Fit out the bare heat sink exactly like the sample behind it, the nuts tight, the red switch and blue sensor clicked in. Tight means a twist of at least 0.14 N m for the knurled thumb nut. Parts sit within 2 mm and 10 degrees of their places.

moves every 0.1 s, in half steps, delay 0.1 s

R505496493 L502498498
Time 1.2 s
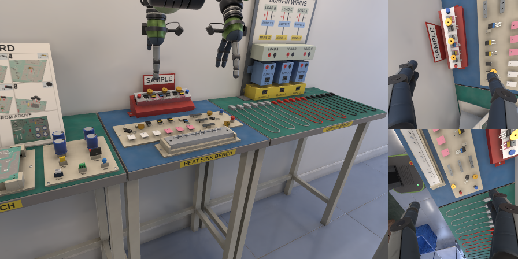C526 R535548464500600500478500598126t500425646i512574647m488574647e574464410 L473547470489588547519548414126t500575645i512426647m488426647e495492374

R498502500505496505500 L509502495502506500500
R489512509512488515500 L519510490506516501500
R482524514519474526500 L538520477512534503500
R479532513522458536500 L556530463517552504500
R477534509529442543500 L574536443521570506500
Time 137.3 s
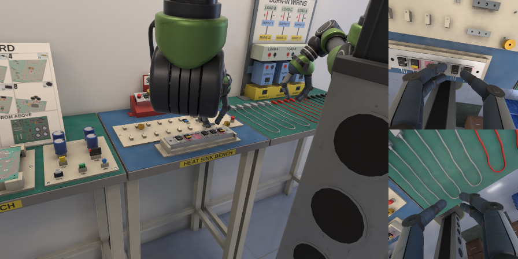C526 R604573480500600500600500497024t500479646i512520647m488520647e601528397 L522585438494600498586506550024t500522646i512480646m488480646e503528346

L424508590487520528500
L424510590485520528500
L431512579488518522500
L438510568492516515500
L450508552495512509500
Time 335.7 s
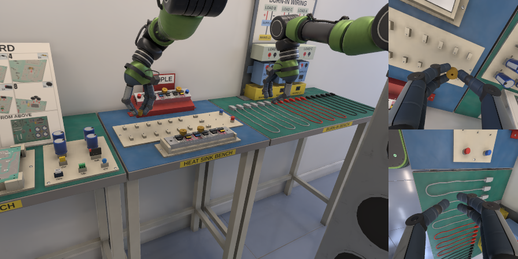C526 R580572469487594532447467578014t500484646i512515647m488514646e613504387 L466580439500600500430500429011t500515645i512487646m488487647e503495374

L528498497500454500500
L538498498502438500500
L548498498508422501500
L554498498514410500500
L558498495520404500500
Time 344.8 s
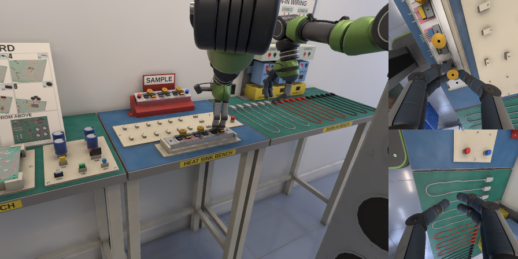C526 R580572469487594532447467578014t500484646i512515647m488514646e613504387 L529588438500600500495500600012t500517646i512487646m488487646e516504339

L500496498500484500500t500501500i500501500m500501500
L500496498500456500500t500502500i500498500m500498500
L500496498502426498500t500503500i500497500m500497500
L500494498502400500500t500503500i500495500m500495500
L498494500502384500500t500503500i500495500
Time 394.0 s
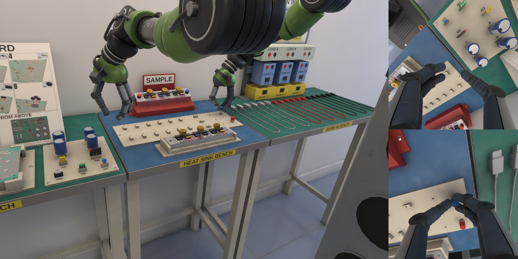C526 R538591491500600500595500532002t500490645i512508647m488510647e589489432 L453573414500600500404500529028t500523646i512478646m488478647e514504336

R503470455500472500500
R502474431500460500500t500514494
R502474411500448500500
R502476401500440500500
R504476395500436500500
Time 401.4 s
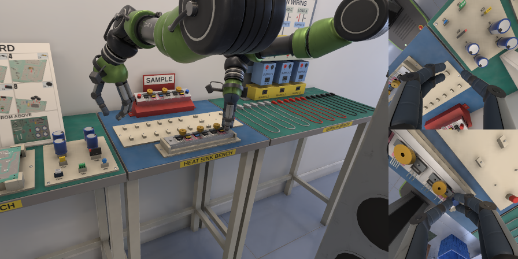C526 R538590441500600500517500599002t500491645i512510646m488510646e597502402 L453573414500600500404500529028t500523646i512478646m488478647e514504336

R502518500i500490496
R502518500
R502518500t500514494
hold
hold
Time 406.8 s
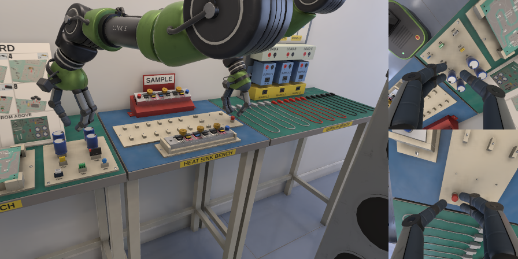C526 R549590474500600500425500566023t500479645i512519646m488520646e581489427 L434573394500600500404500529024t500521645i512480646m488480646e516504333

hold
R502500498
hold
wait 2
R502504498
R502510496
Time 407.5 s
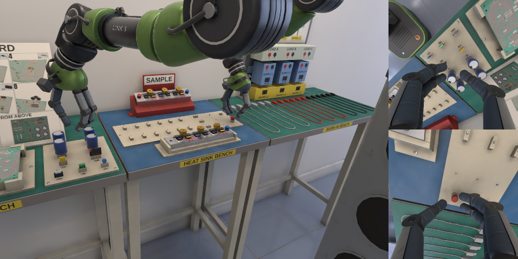C526 R548591474500600500425500566023t500479645i512519646m488520646e581489428 L434573394500600500404500529024t500521645i512480646m488480646e516504333

R502516498
R502516498
R502514498
R502510498
hold
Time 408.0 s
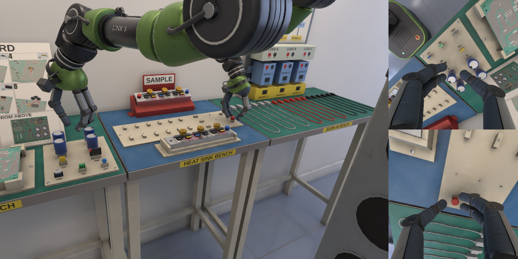C526 R548594474500600500425500567023t500479645i512519646m488520646e578485431 L434573394500600500404500529024t500521645i512480646m488480646e516504333

hold
hold
hold
Rt500504500i500495500m500496500
hold
Rt500504500m500496500
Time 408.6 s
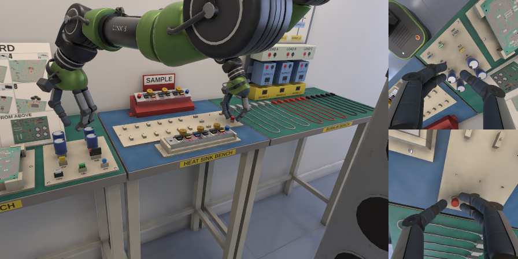C526 R548595474500600500425500566018t500482645i512516646m488518646e577485432 L434573394500600500404500529024t500521645i512480646m488480646e516504333

Rt500504500i500495500m500496500
Rt500504500i500495500m500496500
Rt500504500m500496500
Rt500504500i500495500m500496500
Rt500504500i500495500m500496500
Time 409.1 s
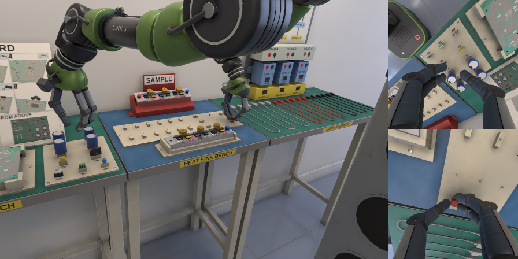C526 R548595474500600500425500566008t500487645i512510647m488513646e577485432 L434573394500600500404500529024t500521645i512480646m488480646e516504333

Rt500499500i500495500m500501500
Rt500502499i500498499m500498499
Rt500508496i500495497m500494497
Rt500512495i500494497m500491497
Ri500494497
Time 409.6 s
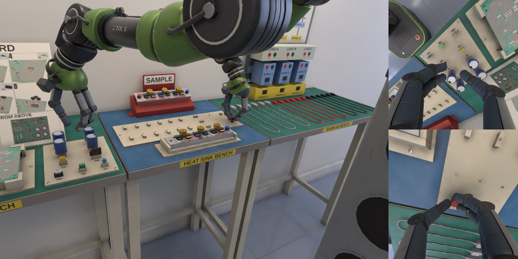C526 R548595474500600500425500566003t500489644i512507646m488512646e577485432 L434573394500600500404500529024t500521645i512480646m488480646e516504333

Rt500508497m500491497
Rm500490496
Rt500508497m500489496
hold
Ri500495498
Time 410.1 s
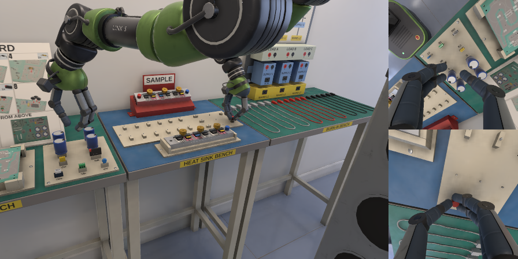C526 R548595474500600500425500566002t500490644i512506645m488512646e577485432 L434573394500600500404500529024t500521645i512480646m488480646e516504333

Rt500509496
R502496498m500488495
R502494498t500510496
R502492498i500495498
R502488498i500494498
R502484498m500487495
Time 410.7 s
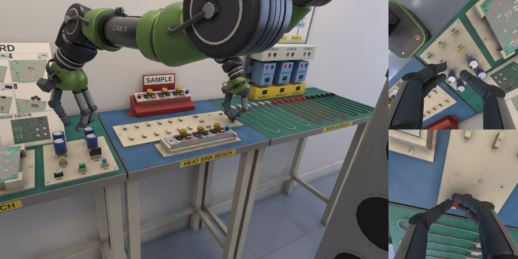C526 R548594474500600500425500566002t500491644i512506645m488512646e578486431 L434573394500600500404500529024t500521645i512480646m488480646e516504333

R502478496500498500500
R500472496500496500500t500511495
R492470487500486500500m500486494
R479470476500472500500
R465474460500454500500i500494497
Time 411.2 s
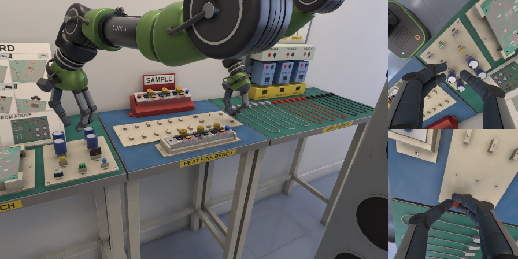C526 R547589473500600500422500563001t500491644i512505645m488512646e581491424 L434573394500600500404500529024t500521645i512480646m488480646e516504333

R452476449500438500500
R447478440500430500500
R442476436500424500500
R440478437500424500500
R442480436500422500500
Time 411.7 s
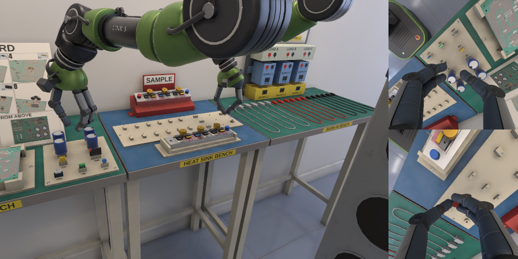C526 R536584461500600500402500520001t500491644i512505645m488512646e580495412 L434573394500600500404500529024t500521645i512480646m488480646e516504333

R440482437500424500500
R442486436500424500500
R440488437500424500500
R440494437500422502500i500496498m500485493
R440496437500422502500
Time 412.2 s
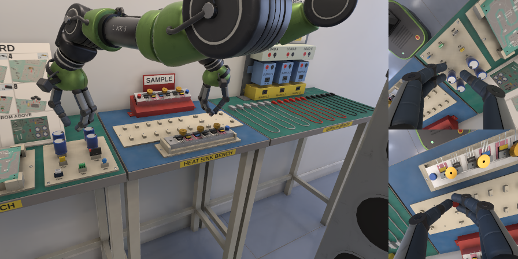C526 R523581448500600500407500462001t500491644i512505645m488512646e579497403 L434573394500600500404500529024t500521645i512480646m488480646e516504333

R442500436500422500500
R440498437500422500500
R442498436500422500500
R440498437500422502500
R442500436500422502500
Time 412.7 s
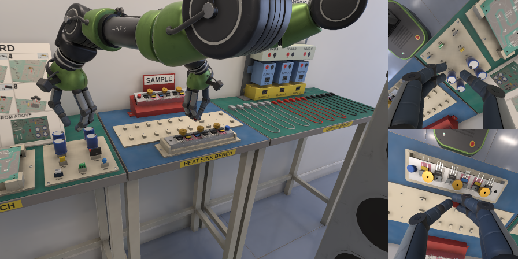C526 R509581434501600500444500417001t500491644i512505645m488512646e577497396 L434573394500600500404500529024t500521645i512480646m488480646e516504333

R442500438498424502500
R445498440498428502500
R449500446500434502500
R456504451500440502500
R468514464500454500500
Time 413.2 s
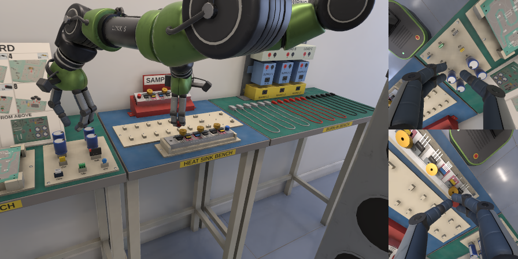C526 R496581422500600500496500400001t500491644i512505645m488512646e576497392 L434573394500600500404500529024t500521645i512480646m488480646e516504333

R479526476498472502500
R493530489
R500526496500496502500
R502516500
R502510500
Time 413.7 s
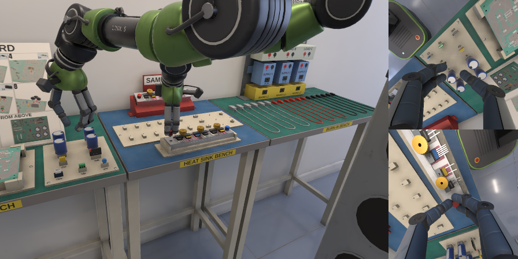C526 R492586418500600500513500401001t500491644i512505645m488512646e573496391 L434573394500600500404500529024t500521645i512480646m488480646e516504333

hold
R502502500
R502500500
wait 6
Ri500497499m500484493
R504500500
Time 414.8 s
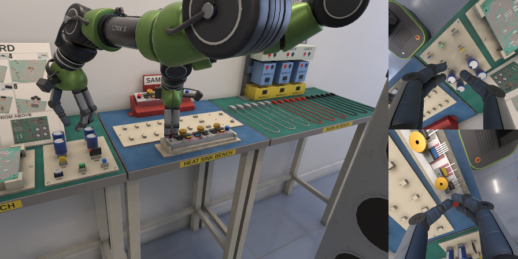C526 R492588418500600500513500401001t500491644i512505645m488512646e573495391 L434573394500600500404500529024t500521645i512480646m488480646e516504333

hold
hold
R506500499
R506504499
R508508499
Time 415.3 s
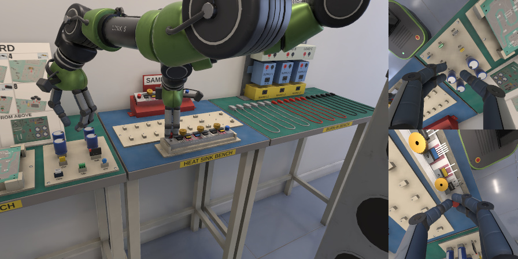C526 R493588418500600500513500401001t500491644i512506645m488512646e573496391 L434573394500600500404500529024t500521645i512480646m488480646e516504333

R506510499
R504512500
R502510500
R504508500
hold
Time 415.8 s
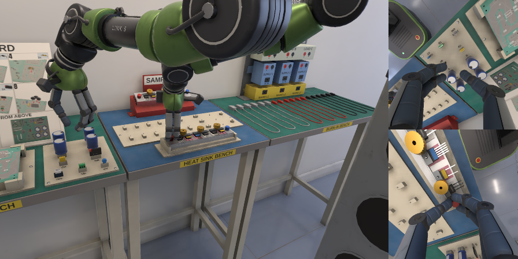C526 R493590418500600500513500401001t500491644i512505645m488512646e572495391 L434573394500600500404500529024t500521645i512480646m488480646e516504333

hold
Rt500508496i500497499m500488494
Rt500503499i500499500m500496499
Rt500499500i500501500m500501500
Rt500498500i500503500m500502500
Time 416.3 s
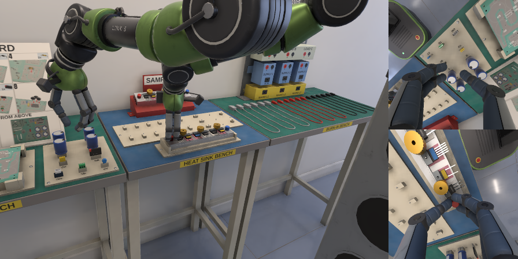C526 R493590418500600500513500401003t500489645i512505645m488513646e572495391 L434573394500600500404500529024t500521645i512480646m488480646e516504333

Rt500497500i500504500m500503500
Rt500496500i500505500m500504500
Ri500505501m500504500
R502500500t500497500i500505501
Rt500498500i500502500m500499500
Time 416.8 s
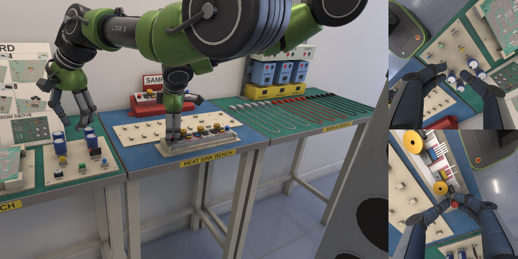C526 R493591418500600500513500401012t500485645i512511646m488517646e572495391 L434573394500600500404500529024t500521645i512480646m488480646e516504333

Ri500504500m500499500
Rt500499501i500504501
Rt500499501i500504501
R502496500t500499501
R502494500
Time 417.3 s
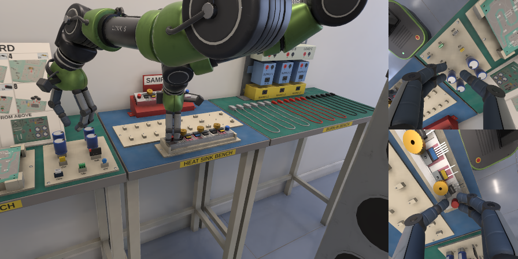C526 R493591418500600500513500401016t500483645i512515646m488516646e572495391 L434573394500600500404500529024t500521645i512480646m488480646e516504333

R502494500i500501500
R502494500
R502494500
hold
hold
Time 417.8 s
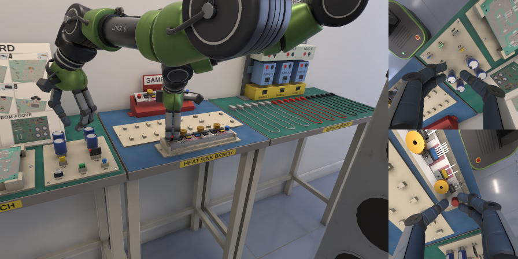C526 R493590418500600500513500401017t500483646i512516646m488516646e572495391 L434573394500600500404500529024t500521645i512480646m488480646e516504333

hold
Rt500504500i500496500m500497500
Rt500505500m500496500
Rt500505500i500495500
Rt500505500i500495500m500496500
Rt500505500i500495500m500496500
Rt500501500i500495500m500501500
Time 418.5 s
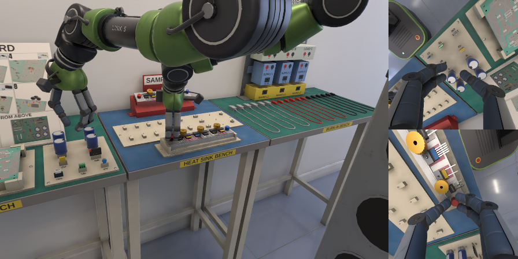C526 R493590418500600500513500401007t500488646i512511647m488513646e572495391 L434573394500600500404500529024t500521645i512480646m488480646e516504333

Rt500503498i500498499m500498499
Rt500509496i500495498m500494498
Rt500512495i500493497m500491497
Ri500493497
Ri500492497m500491497
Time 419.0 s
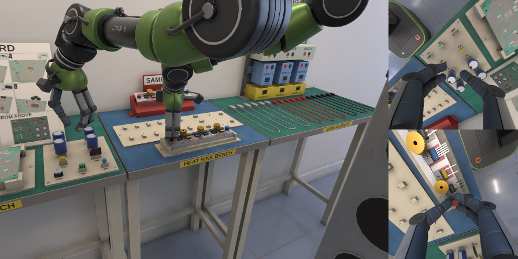C526 R493590418500600500513500401004t500491645i512510647m488512646e572495391 L434573394500600500404500529024t500521645i512480646m488480646e516504333

Rt500509496i500492496
hold
R502502498
R502504498
R504510500
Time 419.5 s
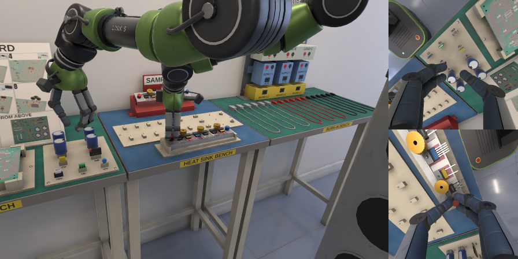C526 R493590418500600500513500401003t500491645i512509646m488512646e572495391 L434573394500600500404500529024t500521645i512480646m488480646e516504333

R504514500t500510496
R504516500t500511495i500491497m500491496
R504518498t500513494i500490496m500490496
R504518498m500490496
R504518498t500514494
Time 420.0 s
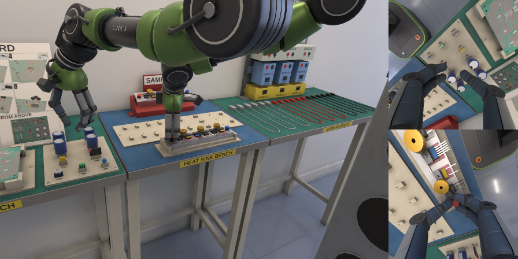C526 R493591418500600500513500401002t500491644i512509645m488510646e571494392 L434573394500600500404500529024t500521645i512480646m488480646e516504333

hold
hold
R506510497
R506504497
R506498497
R504496498
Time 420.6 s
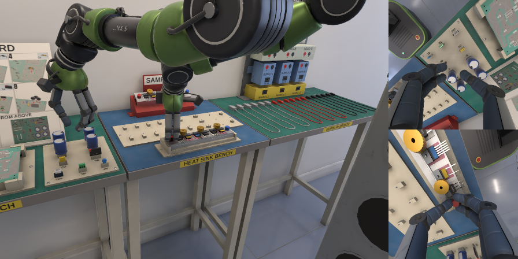C526 R493591418500600500513500401002t500491644i512509645m488511646e571495392 L434573394500600500404500529024t500521645i512480646m488480646e516504333

R504492498
R504490498
hold
R504492498
hold
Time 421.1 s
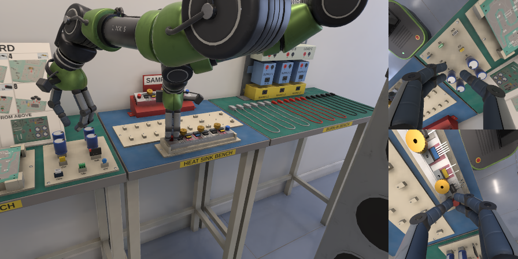C526 R493590418500600500513500401002t500491645i512509646m488511646e572495391 L434573394500600500404500529024t500521645i512480646m488480646e516504333

hold
hold
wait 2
R502498498
R502500498t500513494i500488495m500489495
R502502498
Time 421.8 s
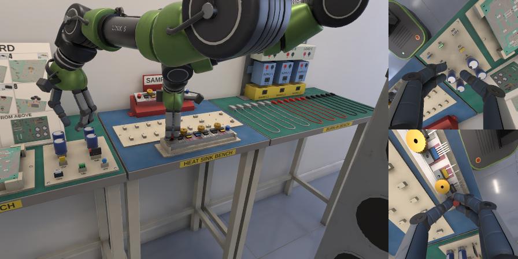C526 R493590418500600500513500401002t500491645i512509646m488511646e572495391 L434573394500600500404500529024t500521645i512480646m488480646e516504333

hold
hold
R504500498
hold
R504500498
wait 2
Rt500509496i500493497m500493497
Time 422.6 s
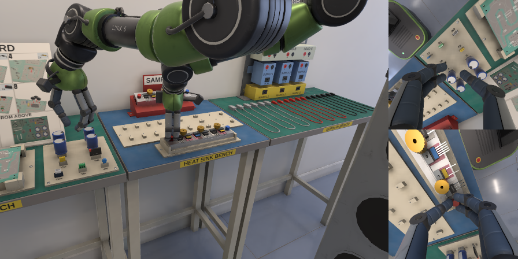C526 R493590418500600500513500401002t500491645i512509646m488511646e572495391 L434573394500600500404500529024t500521645i512480646m488480646e516504333

Rt500502499i500498499m500498499
Rt500499500i500501500m500501500
Rt500498500i500503500m500503500
R504498500t500497500i500504500m500504500
Rt500494500i500506500m500506500
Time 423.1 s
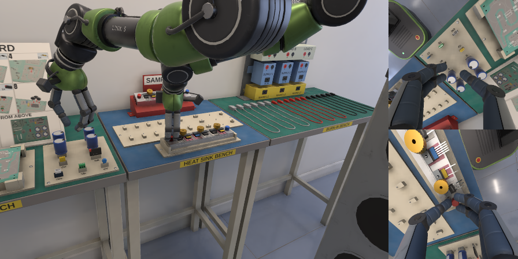C526 R493590418500600500513500401006t500488645i512511646m488513646e572495391 L434573394500600500404500529024t500521645i512480646m488480646e516504333

Rt500491500i500509501m500508501
Rt500493500i500506500m500506500
Rt500496500i500504500m500502500
Ri500501500
hold
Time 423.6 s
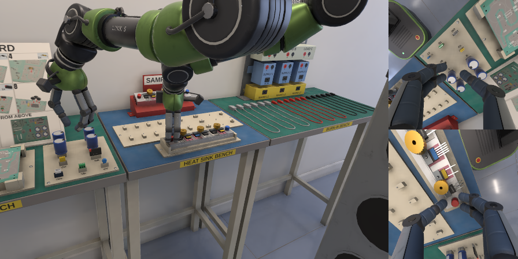C526 R493590418500600500513500401022t500480645i512519646m488519646e572495391 L434573394500600500404500529024t500521645i512480646m488480646e516504333

R502496498
R502492498
R504484498
R504478500
R504474500
R502474500
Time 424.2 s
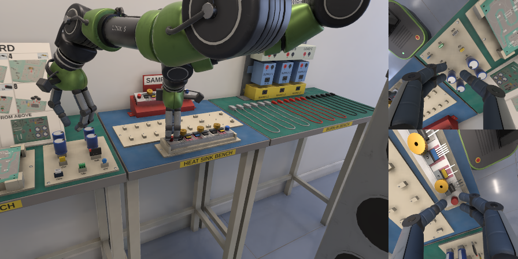C526 R493588418500600500513500401022t500480645i512519646m488519646e574496391 L434573394500600500404500529024t500521645i512480646m488480646e516504333

R502480500
hold
hold
hold
R502496500t500498500i500503500m500502500
R502492500t500489500i500511500m500511500
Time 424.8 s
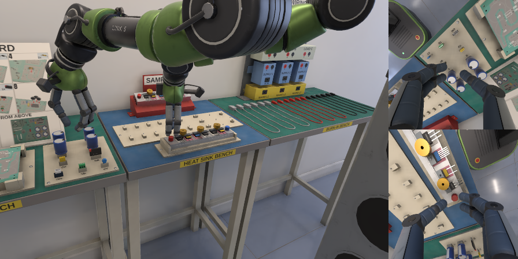C526 R493585418500600500513500401022t500480645i512519646m488519646e575497391 L434573394500600500404500529024t500521645i512480646m488480646e516504333

R504488498500502500500t500481500i500519500m500519500
R508484497t500479500i500521500m500521500
R513480490500508500500
R520478486500514500500i500509500
R531474476500524500500m500504500
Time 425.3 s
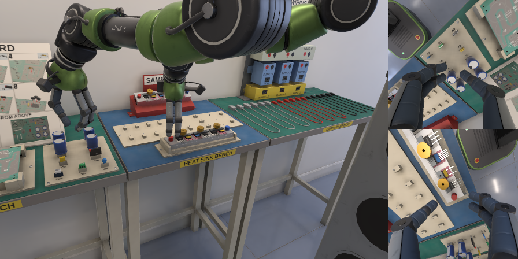C526 R494582417500600500510500401066t500458645i512540646m488540646e578498390 L434573394500600500404500529024t500521645i512480646m488480646e516504333

R543470469500532500500
R548466464500534500500
R548466464500534500500
R539472469500530500500
R530478478500524498500
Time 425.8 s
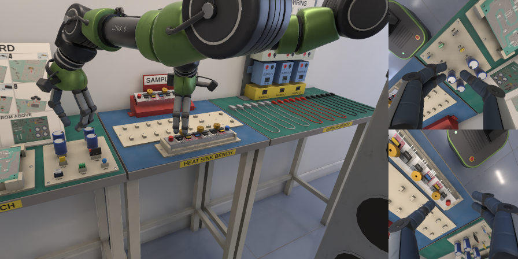C526 R503575410499600500487500401070t500456645i512543647m488543647e586500388 L434573394500600500404500529024t500521645i512480646m488480646e516504333

R520490486498514498500
R513498490498508498500
R507504495
R504504498
R502502500
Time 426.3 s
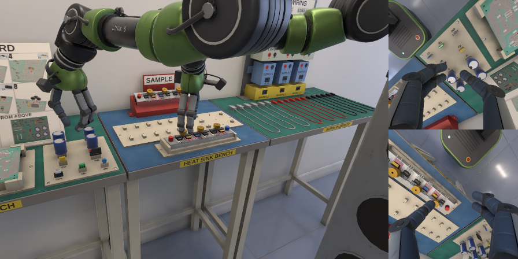C526 R506574408500600499478499402070t500456645i512543647m488543647e587501388 L434573394500600500404500529024t500521645i512480646m488480646e516504333

hold
R502500500
hold
hold
hold
